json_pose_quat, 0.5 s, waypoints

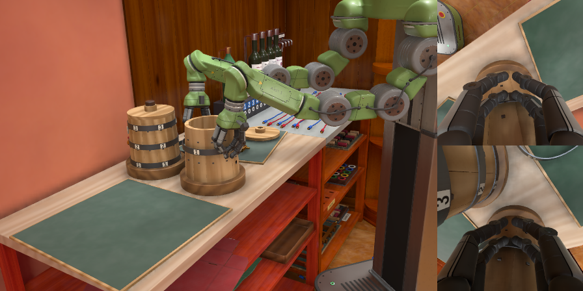R 693 -220 156, 10 19 -98, -98 -15 -13, 4, tips 18 -10 147, 18 10 146, -18 10 147, -18 -11 146. L 656 26 155, 15 -14 -98, 98 16 13, 5, tips 19 10 146, 18 -10 147, -18 -11 146, -18 11 147. Base. Camera 1033 1260 643, -26 -91 -34, -96 29 -5
{"right": {"position": [0.693, -0.220, 0.156], "rotation": [0.105, -0.758, 0.643, 0.021], "gripper": 0.004, "thumb": [0.018, -0.010, 0.147], "index": [0.018, 0.010, 0.146], "middle": [-0.018, 0.010, 0.147], "ring": [-0.018, -0.011, 0.146]}, "left": {"position": [0.656, 0.026, 0.155], "rotation": [0.102, 0.650, 0.753, -0.002], "gripper": 0.005, "thumb": [0.019, 0.010, 0.146], "index": [0.018, -0.010, 0.147], "middle": [-0.018, -0.011, 0.146], "ring": [-0.018, 0.011, 0.147]}, "base": [0.000, 0.000, 0.000]}

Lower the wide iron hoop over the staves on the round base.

{"right": {"position": [0.693, -0.215, 0.140], "rotation": [0.109, -0.758, 0.643, 0.023], "gripper": 0.005, "index": [0.018, 0.011, 0.146], "middle": [-0.018, 0.009, 0.147], "ring": [-0.018, -0.009, 0.147]}, "left": {"position": [0.655, 0.022, 0.139], "rotation": [0.107, 0.649, 0.753, -0.005], "gripper": 0.004, "index": [0.018, -0.011, 0.146], "middle": [-0.018, -0.011, 0.147]}}
